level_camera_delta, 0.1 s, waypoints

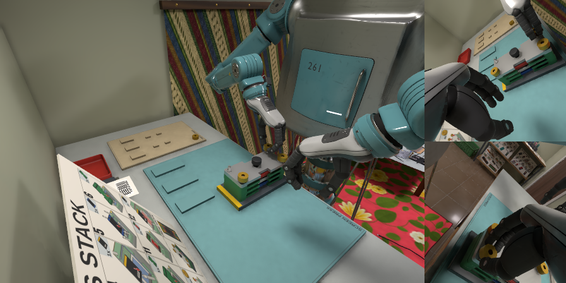R 159 336 536, 0 100 0, 50 0 -87, 18, tips 16 30 124, 24 63 125, 7 63 125. L 190 292 318, 0 100 0, 82 0 -58, 33, tips 15 -23 125, 24 -71 126, 7 -71 125. Base. Camera 443, 0 52 86, 100 0 0

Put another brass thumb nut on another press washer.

R500505500500501500486t502514496i499493498m500494498 L500500500500500500500t500500500i500499500m500500500 B500500500
